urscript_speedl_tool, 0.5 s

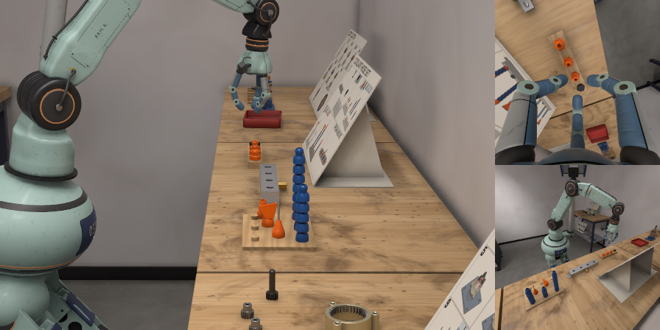R 10 399 2142, -9 99 6, -61 -10 78, 35, tips 0 -26 147, 22 13 146, -21 12 146. Base. Camera 1410, 0 25 97, 100 0 0

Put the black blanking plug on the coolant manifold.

speedl(in_tool([-0.121, 0.087, 0.138, 0.16, 0.01, -0.61]), a=5)
rq_move(189)
set_thumb([0.000, 0.000, 0.000])
set_index([0.000, 0.000, 0.000])
set_middle([0.000, 0.000, 0.000])
set_base([0.000, 0.000, 0.000])
